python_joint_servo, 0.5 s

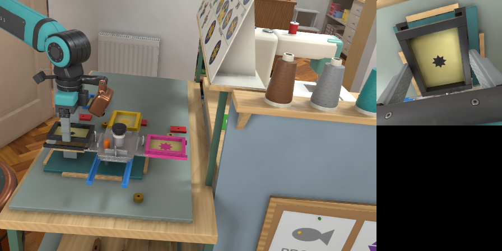R joints 38 4 99 0 77 -28, 559 -391 107, 0 1 -100, 18 98 0, 83. Camera 641 -1324 620, 22 86 -46, 97 -19 11
arm.servo_j([0.666, 0.070, 1.722, 0.003, 1.352, -0.486])
arm.gripper.move(0.083)

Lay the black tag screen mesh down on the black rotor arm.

arm.servo_j([0.665, 0.071, 1.738, 0.001, 1.333, -0.490])
arm.gripper.move(0.073)
